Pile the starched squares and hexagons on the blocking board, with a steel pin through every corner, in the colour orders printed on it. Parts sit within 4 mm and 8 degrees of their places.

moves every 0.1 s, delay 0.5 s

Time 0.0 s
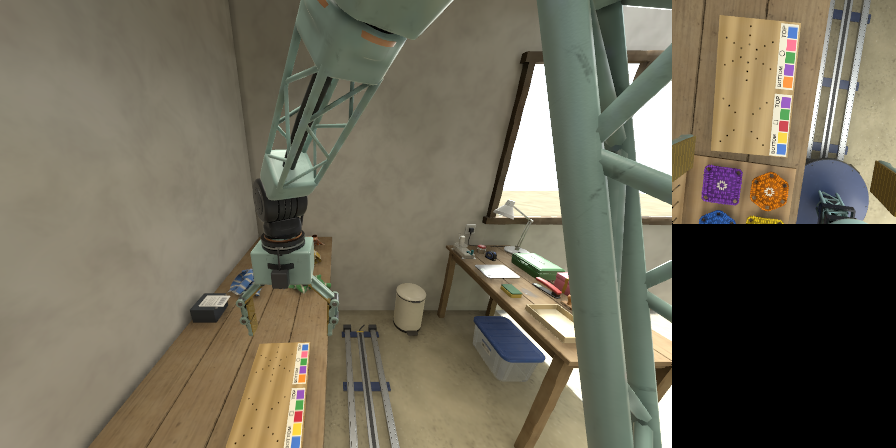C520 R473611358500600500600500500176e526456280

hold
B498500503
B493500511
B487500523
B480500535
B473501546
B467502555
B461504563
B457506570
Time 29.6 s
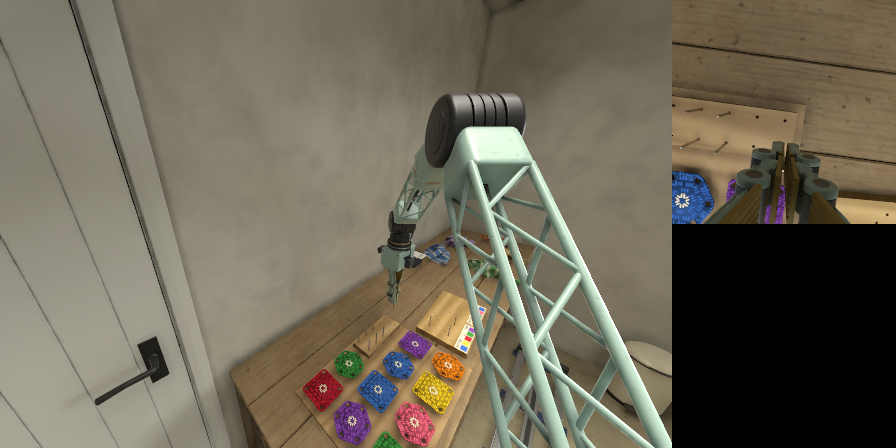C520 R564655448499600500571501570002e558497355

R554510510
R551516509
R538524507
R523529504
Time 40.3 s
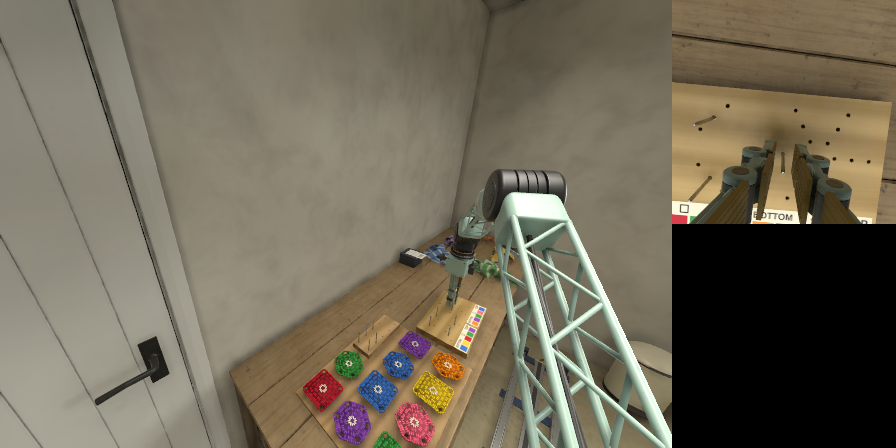C520 R636675467500600500571500570020e602530372

R451491485
R448497485
R448498484
R448499484
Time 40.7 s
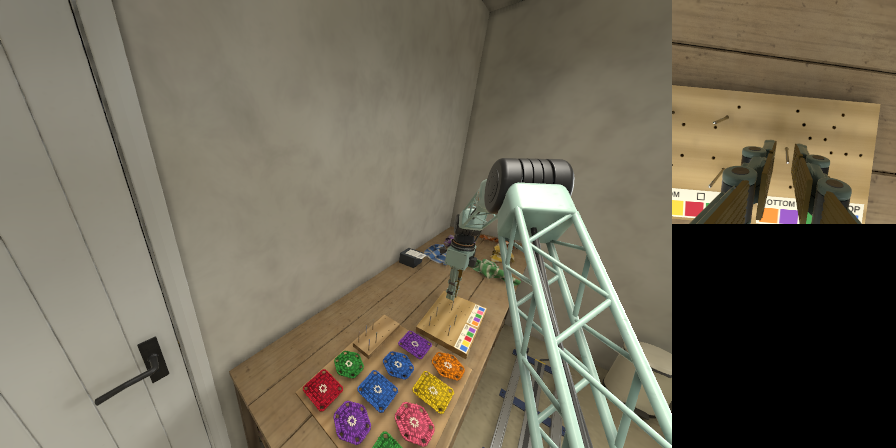C520 R633663466500600501571500570020e599522368

R448500484
R449500484
R449500485
R448500485
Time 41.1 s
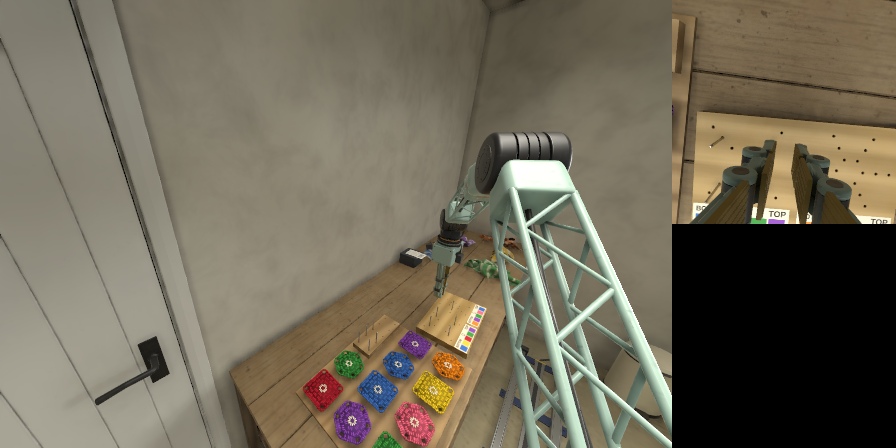C520 R614657461501600501571499570020e587510363

R448500485
R448499484
R449500484
R449501484
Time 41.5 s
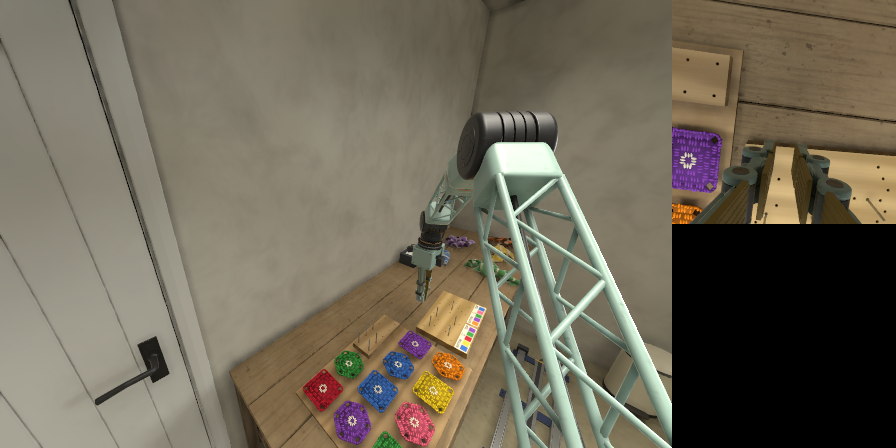C520 R591657453501600501572498570020e574502359

R449504485
R449509485
R456516487
R468523490
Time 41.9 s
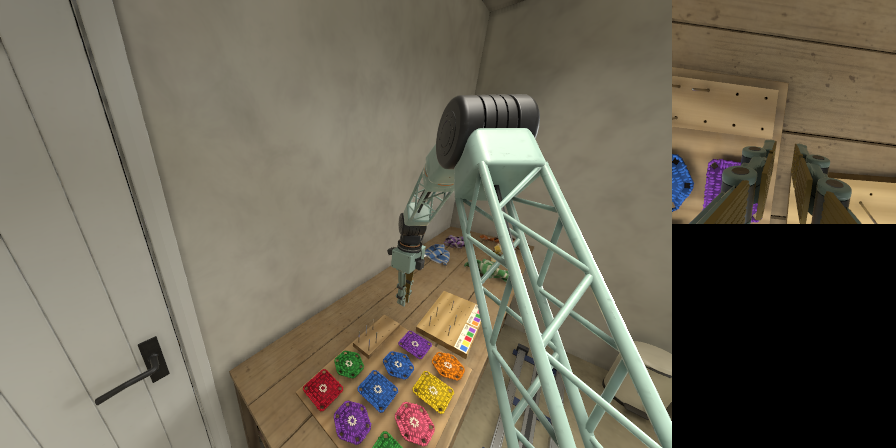C520 R569657447501600501572498570020e562497355

R481528494
R492528498
R499522500
R501516500
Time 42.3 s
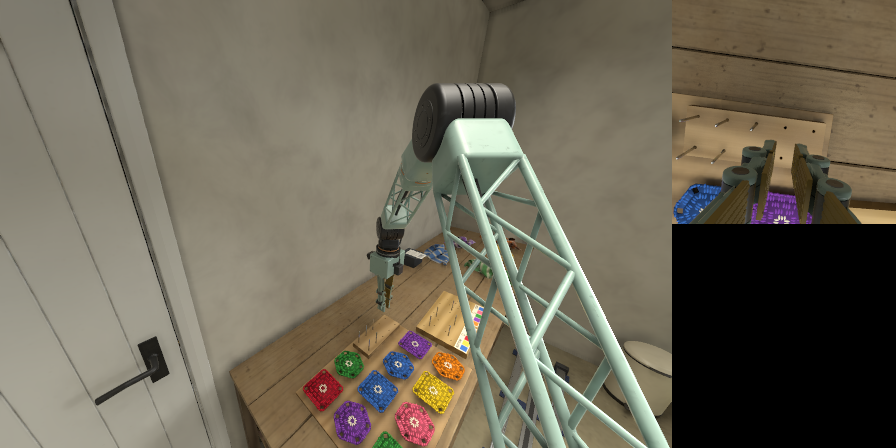C520 R547659440501600501571499570020e549494353

R501510500
hold
hold
hold
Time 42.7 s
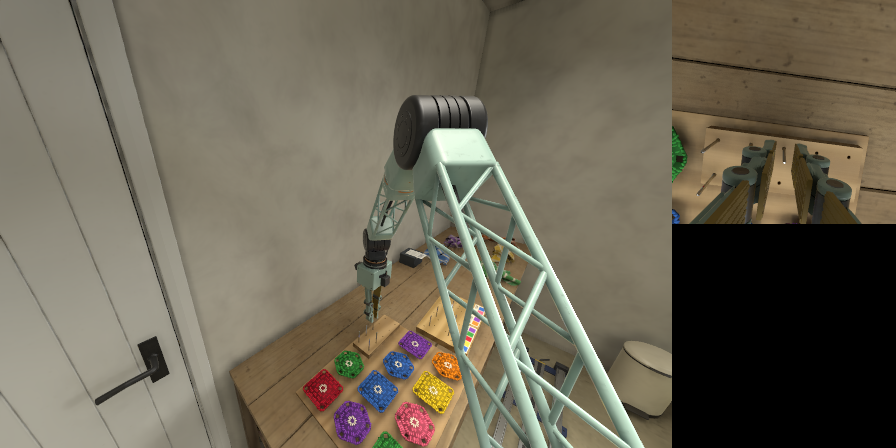C520 R538670437501600500571499570020e544499357

hold
R500500500500500500480
hold
hold
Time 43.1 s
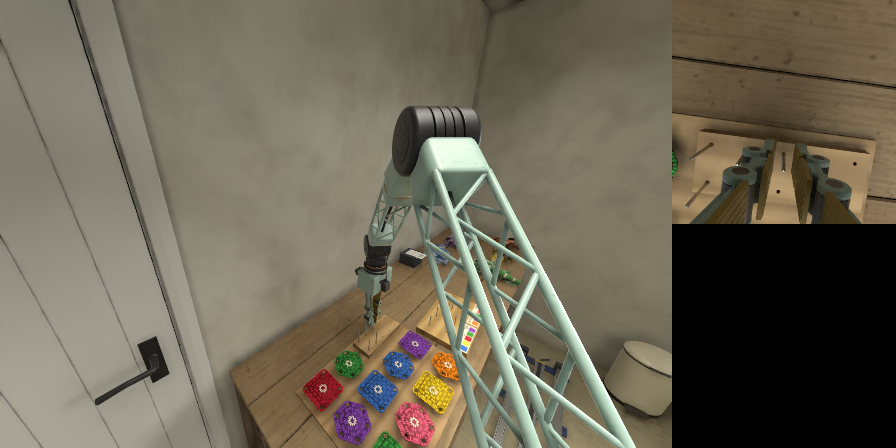C520 R538674437500600500571500570020e544501359

hold
hold
hold
R500493500
R500480500
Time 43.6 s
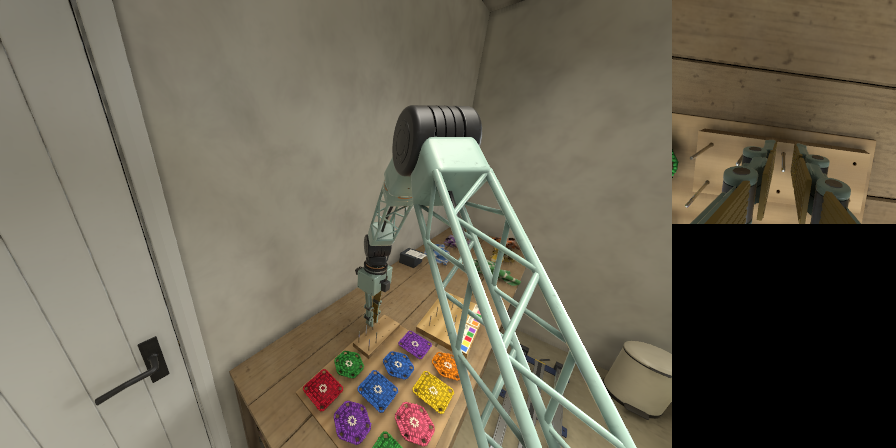C520 R538674437500600500571500570014e544501359

R505467501
R515461504
R528465507
R541475510
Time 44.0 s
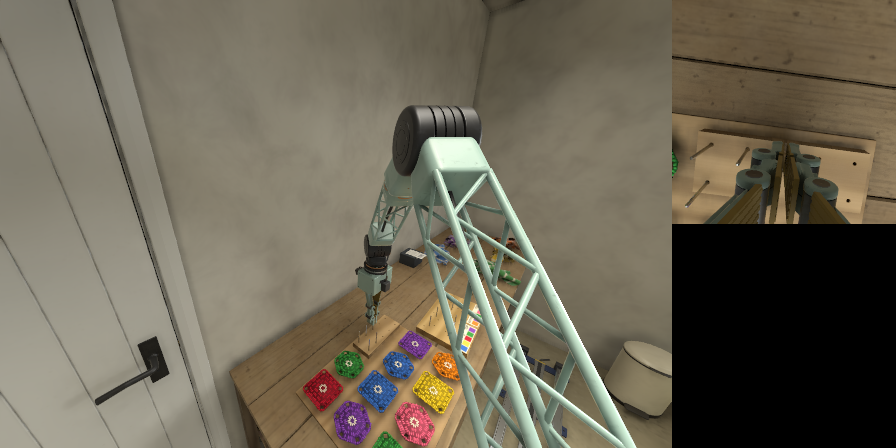C520 R538674437500600500571500570002e544501359

R549486513
R553492514
R553495514
R553497513
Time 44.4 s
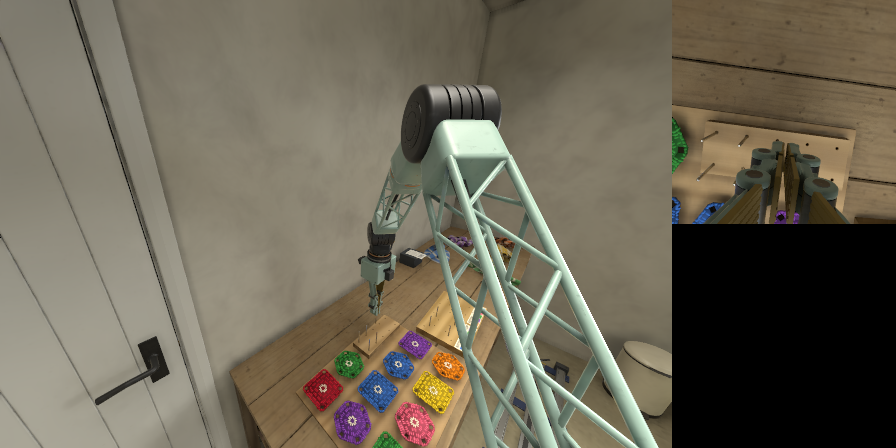C520 R542660438500600501571499570002e546495353

R553499514
R554501513
R553501514
R553501514
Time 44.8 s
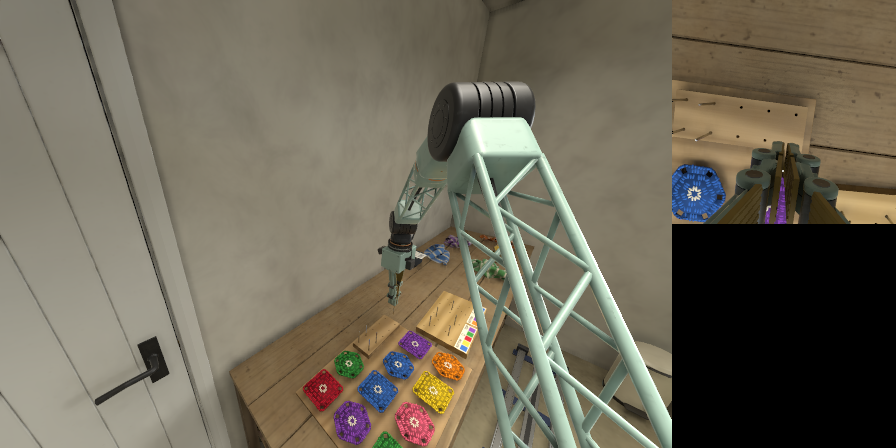C520 R563654443499600499571501570002e558494352

R553501514
R553501513
R553500513
R553501514
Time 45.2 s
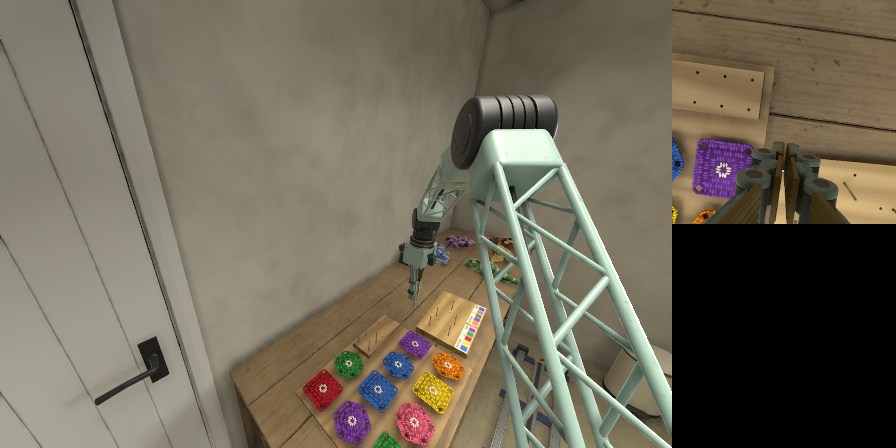C520 R585653449499600499571501570002e570498355

R553501514
R553503514
R552507513
R550513513
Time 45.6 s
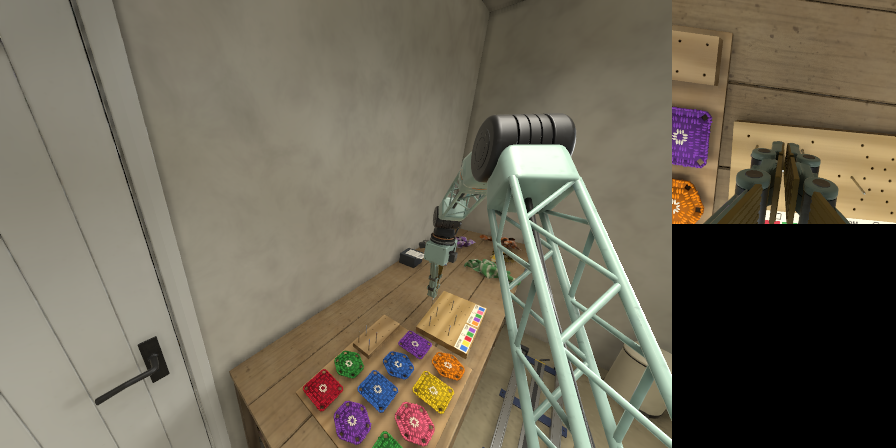C520 R608653455499600499571501570002e583504359

R541521511
R528527507
R514527504
R505520502
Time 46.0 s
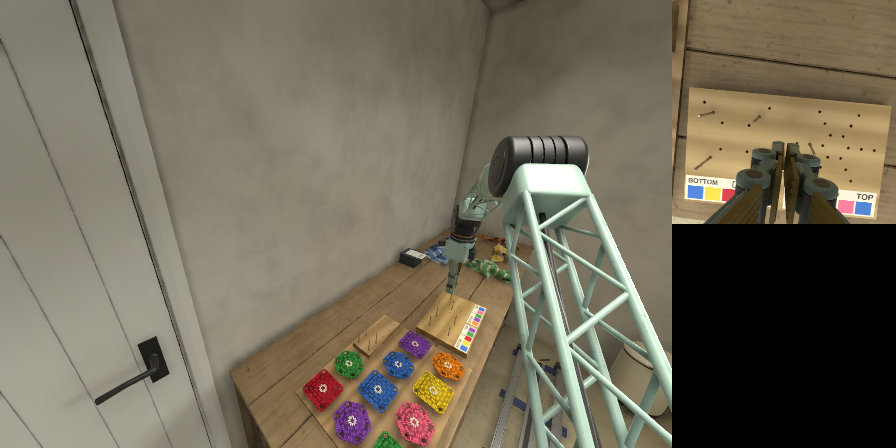C520 R631654461499600499571502570002e595513363

R500510500
R499504500
hold
hold
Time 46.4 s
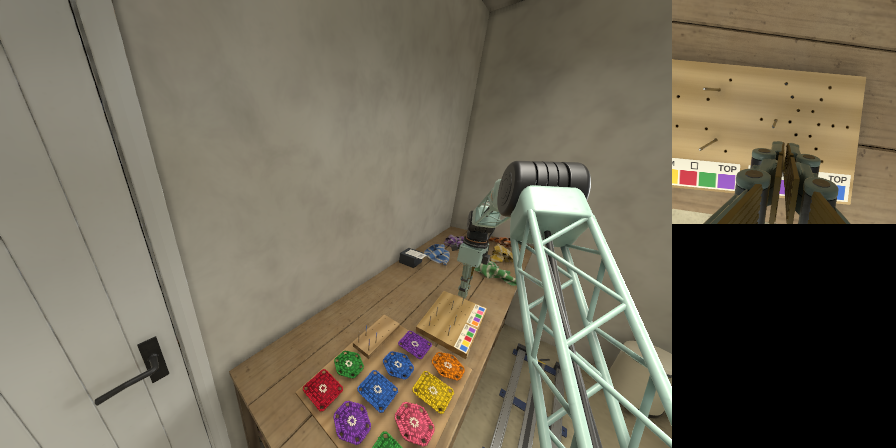C520 R646663465498600499571502570002e606525367

R500504500
R500508500
R500512500
R500512500
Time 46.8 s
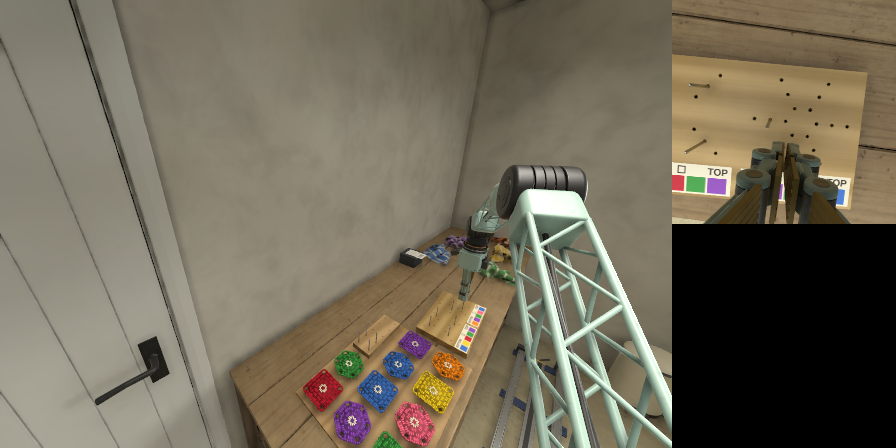C520 R647667465500600500571500570002e607527368

R500513500
R500513500
R500508500
R500503500
hold
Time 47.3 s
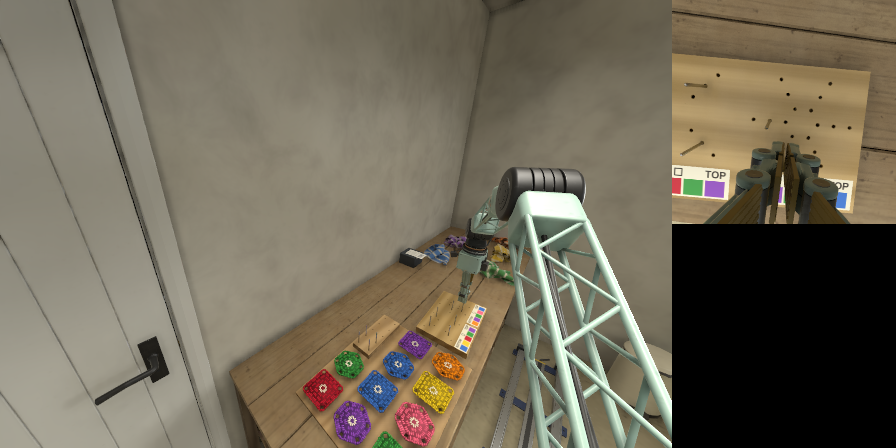C520 R647670465500600500571500570002e607529369

hold
R500500500500500500514
hold
hold
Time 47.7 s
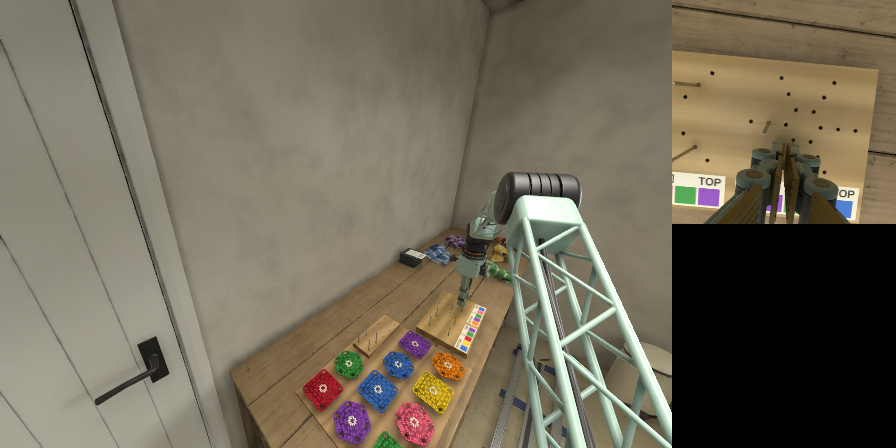C520 R647675465500600500571500570002e608531370

hold
hold
hold
hold
